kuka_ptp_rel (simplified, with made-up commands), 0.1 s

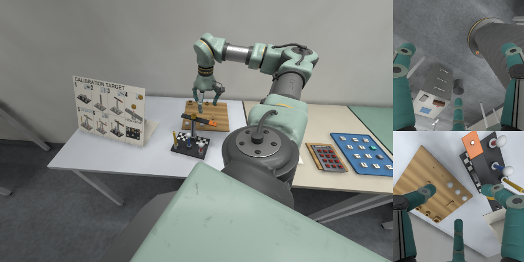R joints 74 95 -72 105 -124 110 112, 321 -562 214, 0 1 -100, 73 68 0, 83, tips 0 -50 147, 43 25 147, -43 25 146. L joints 123 56 -87 117 -111 138 -76, 359 273 430, 0 0 -100, 0 -100 0, 142, tips 0 82 147, 71 -41 147, -71 -41 147. Torso joints 413. Base. Head -59 48. Camera 64 -69 646, 34 -57 -75, -86 -52 0

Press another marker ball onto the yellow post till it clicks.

R: PTP_REL {A1 -1.57, A2 -1.24, A3 -1.83, A4 -2.48, A5 1.76, A6 -4.67, A7 1.09}
R: GRIP(83.2)
